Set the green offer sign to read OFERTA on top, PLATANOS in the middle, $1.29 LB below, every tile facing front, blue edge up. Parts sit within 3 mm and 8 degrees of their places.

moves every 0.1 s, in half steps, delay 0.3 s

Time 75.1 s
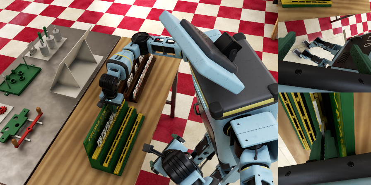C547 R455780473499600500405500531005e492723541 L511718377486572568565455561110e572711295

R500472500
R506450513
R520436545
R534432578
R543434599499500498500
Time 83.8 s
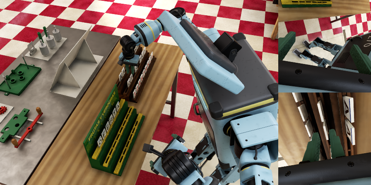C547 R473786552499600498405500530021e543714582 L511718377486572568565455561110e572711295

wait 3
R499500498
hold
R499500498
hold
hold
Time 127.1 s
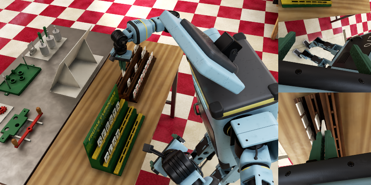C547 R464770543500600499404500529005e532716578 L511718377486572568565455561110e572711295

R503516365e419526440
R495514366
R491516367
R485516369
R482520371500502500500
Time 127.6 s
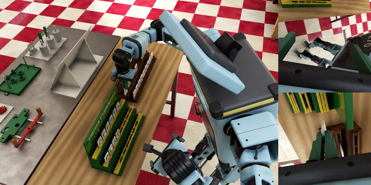C547 R468773504499600499405500530005e515723567 L511718377486572568565455561110e572711295

R481522377
R485530397
R488536420
R493538452
R497532480
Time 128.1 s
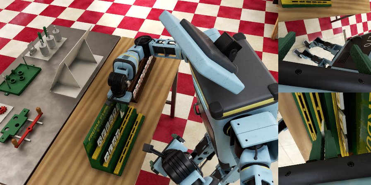C547 R465777473500600499405500531005e494731541 L511718377486572568565455561110e572711295

R499518496
hold
hold
R500500500
R500504500
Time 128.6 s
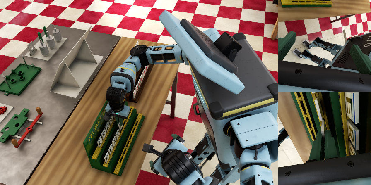C547 R463786458500600499405500531005e491736530 L511718377486572568565455561110e572711295

R500508500498498501500
R500512500
R500512500
R500512500
R500512500
R500512500
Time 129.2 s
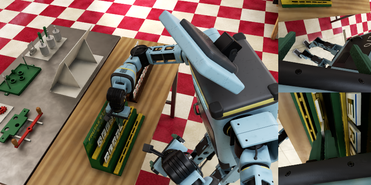C547 R463787457499600498405500530005e491736531 L511718377486572568565455561110e572711295

R500512500
R500512500
R500512500
hold
hold
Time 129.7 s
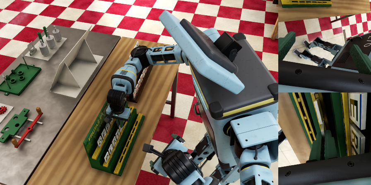C547 R463791458499600498405500530005e492738531 L511718377486572568565455561110e572711295

hold
R500500500
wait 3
R500500500500500500510
R500500500500500500509
hold
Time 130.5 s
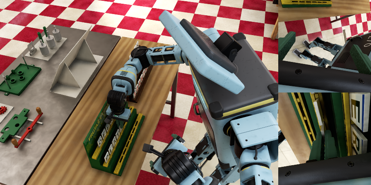C547 R463792457499600498405500530005e492738531 L511718377486572568565455561110e572711295

hold
R500494500
R500478500
R499454506
R501428520
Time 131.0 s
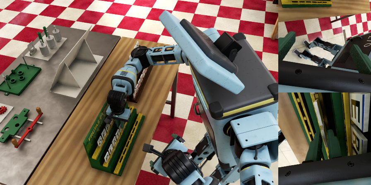C547 R463792457499600498405500530014e492738531 L511718377486572568565455561110e572711295

R506420543500500500507
R512442582
R518468613
R520488627500500497493
R518498629
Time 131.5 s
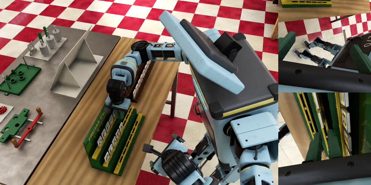C547 R464776464499600498405499530020e492732535 L511718377486572568565455561110e572711295

R520502627
R520500627500500500507
R518500629
R517500630
R515502628
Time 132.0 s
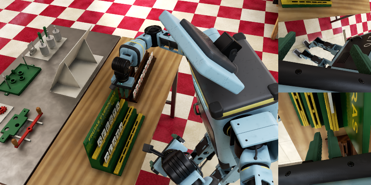C547 R469774498499600498405500530014e509727561 L511718377486572568565455561110e573711295

R515502628
R514500630
R514500630
R512500628
R514502627
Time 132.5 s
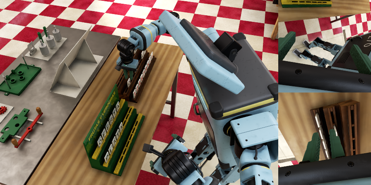C547 R473775532499600498405500530021e533718578 L511718377486572568565455561110e573711295

R515500628
R515502628
R514500630e529488505
R512502628e520494502
R512500628e511500501
